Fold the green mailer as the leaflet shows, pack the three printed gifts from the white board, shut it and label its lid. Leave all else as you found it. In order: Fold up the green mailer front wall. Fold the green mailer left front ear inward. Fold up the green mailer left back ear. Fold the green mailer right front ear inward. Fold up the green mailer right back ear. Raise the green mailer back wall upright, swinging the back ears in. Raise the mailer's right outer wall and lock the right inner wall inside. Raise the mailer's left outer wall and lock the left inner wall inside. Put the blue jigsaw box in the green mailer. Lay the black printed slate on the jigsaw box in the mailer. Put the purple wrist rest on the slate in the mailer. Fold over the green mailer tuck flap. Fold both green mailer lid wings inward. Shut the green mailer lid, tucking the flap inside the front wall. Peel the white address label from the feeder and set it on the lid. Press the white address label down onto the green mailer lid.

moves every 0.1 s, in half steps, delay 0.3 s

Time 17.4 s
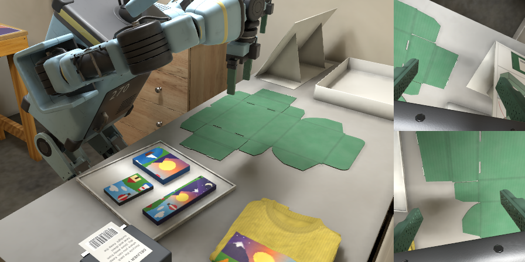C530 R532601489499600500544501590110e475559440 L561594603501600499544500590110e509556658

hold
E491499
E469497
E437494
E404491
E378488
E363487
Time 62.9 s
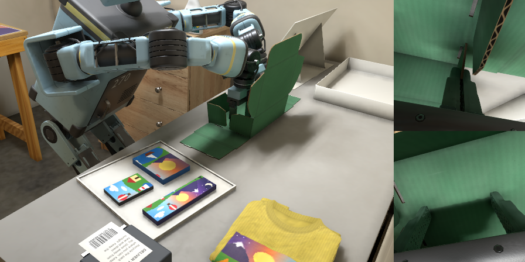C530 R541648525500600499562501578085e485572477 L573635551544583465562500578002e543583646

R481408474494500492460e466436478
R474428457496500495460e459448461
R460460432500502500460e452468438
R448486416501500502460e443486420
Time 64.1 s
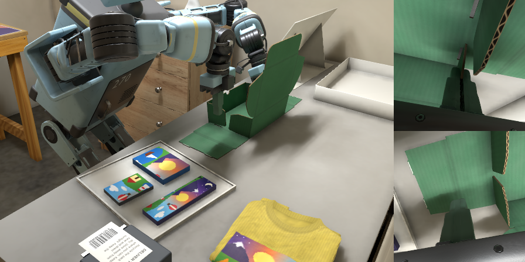C530 R519625494504600498561499579000e456557445 L574635550542584466563500578002e543582645

R476530453
R494510485
hold
hold
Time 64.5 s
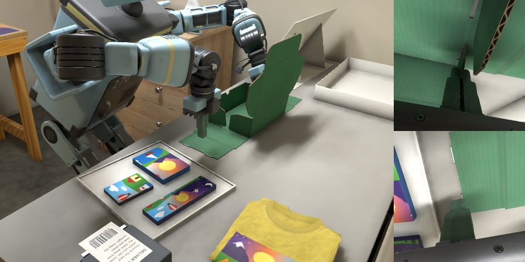C530 R506635473501600500561499579000e442565433 L574635550542584466563500578002e543582645

R498534504506502498500e500510497 L500522500498502511500
R496564511510504493500 L501522502493502515500
R500560510510502493500 L501522502493500515500
R507538510508500494500 L500522500496500511500
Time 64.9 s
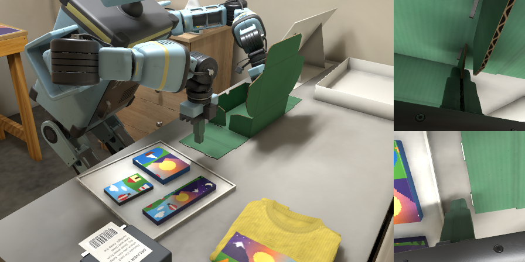C530 R505636472501600500561500579000e440565432 L574635550542584466563500578002e543582645

R514518512510500493500
R516502515514500489500
R514484512521500482500
R510470510529500476500
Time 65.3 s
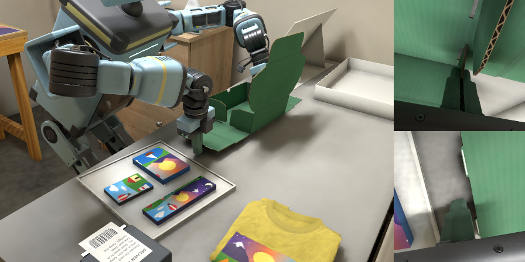C530 R504647473505600506562492578000e439571430 L574635551538584461563507577002e542583649

R511460512536500471500 L498522497508502504500
R515454514539500469500e432528478 L496522495511502502500
R517452517535500474500e447520485 L496522495512500499500
R520452520528500477500e471510494 L496522495512502499500
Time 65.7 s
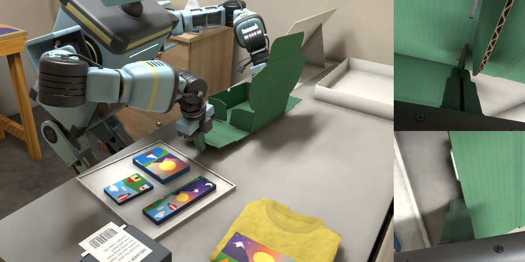C530 R507644477518596522560471575000e432575427 L574635551538584460563508577002e542584649

R522456526518500484500e492502499 L498522497508502501500
R525460527513500491500
R516478518
R509494506503500498500 L499520498505502506500
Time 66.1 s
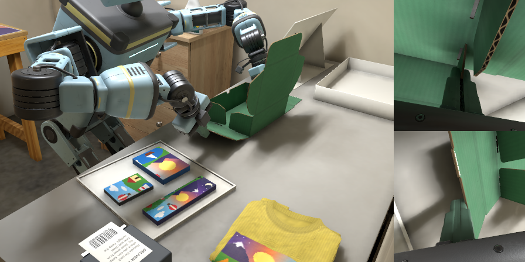C530 R511634481537581545551442563000e421579423 L574635550542584465563501578002e543582646

R503502500
hold
hold
hold
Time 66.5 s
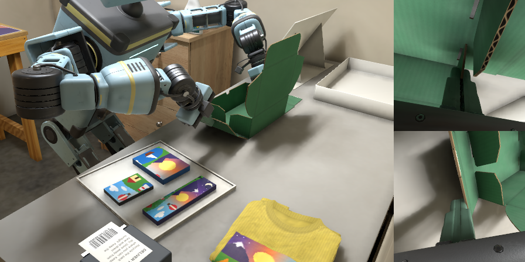C530 R514628485541577550548436560000e422579424 L574635550542584466563500578002e543583646

R515492514501502494520
R527484530500506490540
R540490540499510486538
R546502546499512486534
R552508551498514487500e561474522
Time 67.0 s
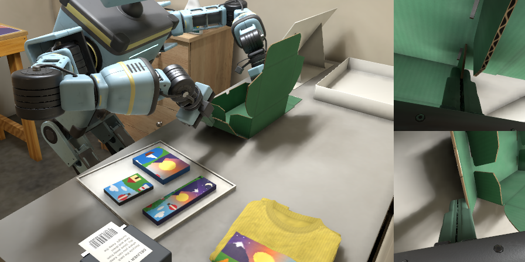C530 R515628486543575550547434559008e423579424 L574635550542584466563500578002e543582646

R557508557494512489500e575466531
R558512562490512493500
R558518559483514497500
R549518543466514505500
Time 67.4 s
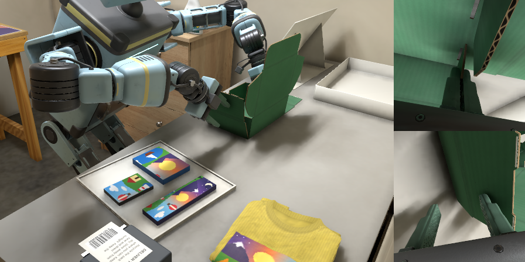C530 R524627496554571544545431556056e432575427 L574635550542584466563500578002e543582646

R539518526448514514500e596440586
R525524514437514522500e594430607
R512530506435512526500e587442617
R506538501437508529500
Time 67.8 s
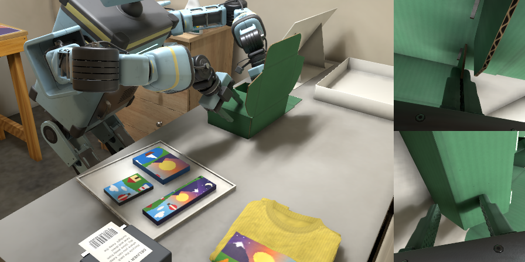C530 R535630507559576528549439562056e452568437 L574635550542584466563500578002e543582645

R504546499443504530484
R499550496461502524500
R499554496482500516490
R502538499493498508500
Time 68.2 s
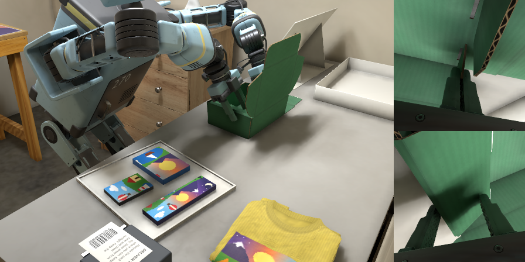C530 R538634510546587484562482577057e470556461 L574635550542584466563500578002e543582645

R502530499499498506494
R500526500
R500526500
R500526500499500506494
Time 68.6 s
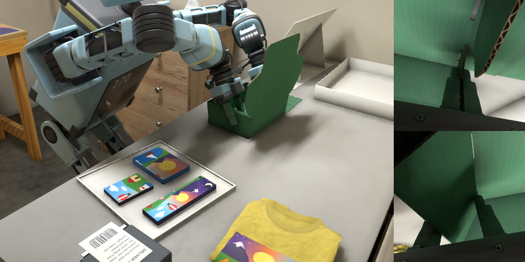C530 R538639508536587466563504577043e477557472 L574635550542584466563500578002e543582645

R500526500498500507493
R500526500
R500526500
R500526500499500508494
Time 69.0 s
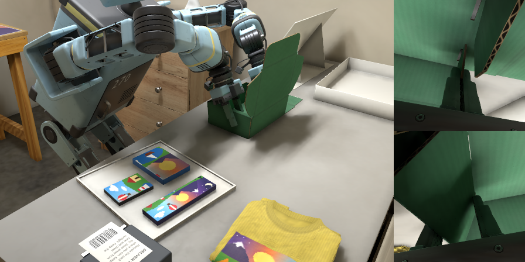C530 R537641508537586466563503577038e477558471 L574635550542584466562500578002e543582645

R500528500499500508492
R500526500
R500526500496500508492
R500526500
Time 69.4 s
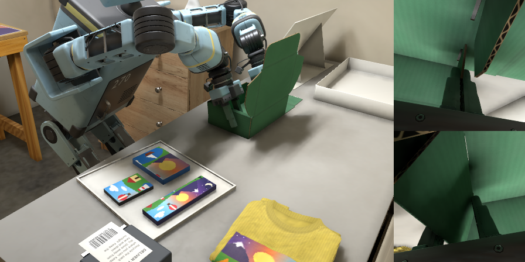C530 R537641508537586466563504578034e477558471 L574635550542584466562500578002e543582645

R500524500498500507490
R499524498
R500520497496500508490
R500520497
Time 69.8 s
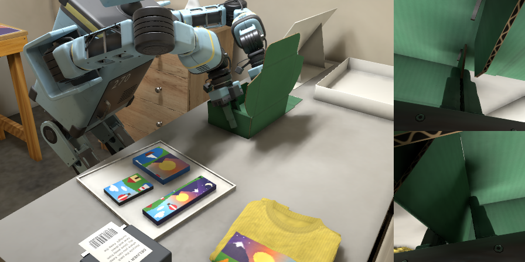C530 R537642507537586466563504578029e477558471 L574635550542584467562500578002e543582645

R500518497498500507490
R500518497498500507490e506500511
R500516497496500508491e507500512
R500516497496500508492
